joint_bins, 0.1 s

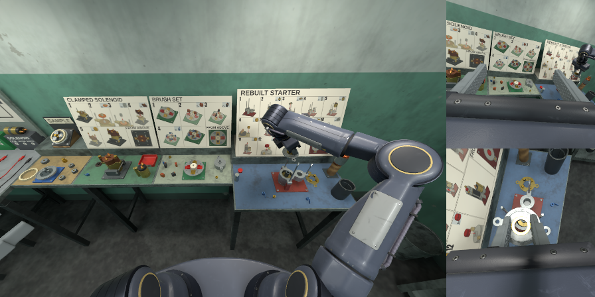R joints 26 45 59 88 93 -100 116, 537 -291 259, 16 -55 -82, -96 -28 -1, 30. L joints 19 -56 -47 119 38 78 99, 160 386 454, 95 -30 -7, -28 -94 21, 110. Torso joints 535. Base. Head 0 45. Camera 52 0 749, 71 0 -71, 0 -100 0

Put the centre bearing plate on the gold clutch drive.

129 128 128 129 128 129 129 0 128 128 128 128 128 128 128 255 128 128 128 128 128 128
